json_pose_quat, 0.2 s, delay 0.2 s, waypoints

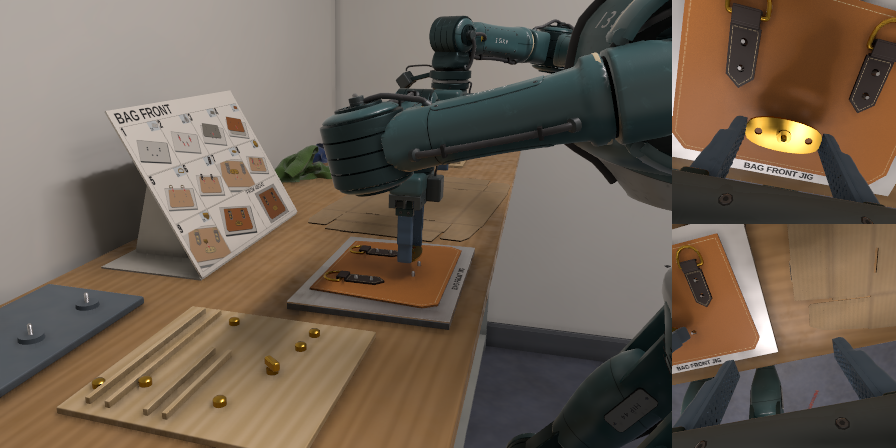R 338 -270 167, 0 0 -100, 0 -100 0, 92. L 361 -74 62, 0 1 -100, -1 -100 -1, 70. Base. Camera 188 841 371, 29 -91 -28, -95 -30 -1
{"right": {"position": [0.338, -0.270, 0.167], "rotation": [0.001, -1.000, 0.000, -0.001], "gripper": 0.092}, "left": {"position": [0.361, -0.074, 0.062], "rotation": [0.003, -1.000, 0.004, -0.002], "gripper": 0.070}, "base": [0.000, 0.000, 0.000]}

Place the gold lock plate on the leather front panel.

{"right": {"position": [0.339, -0.269, 0.167]}, "left": {"position": [0.352, -0.085, 0.046], "rotation": [0.003, -1.000, 0.005, -0.002], "gripper": 0.057}}
